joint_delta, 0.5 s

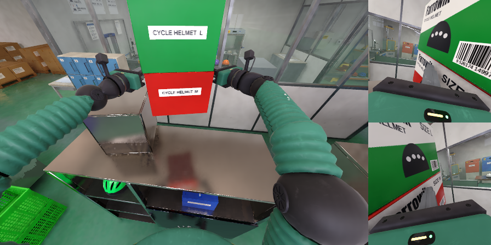R joints -12 15 -24 77 -83 -47 88, 696 -96 1770, 82 57 0, 57 -82 0, 0. L joints 80 30 100 91 -2 4 -28, 665 164 1773, 93 -36 1, -36 -93 -1, 0. Torso joints 951. Base. Head 0 41. Camera 121 2 1946, 75 0 -66, 0 -100 0

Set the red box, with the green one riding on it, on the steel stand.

R383517561470496637501501 L562623536445486616400500 B500500500
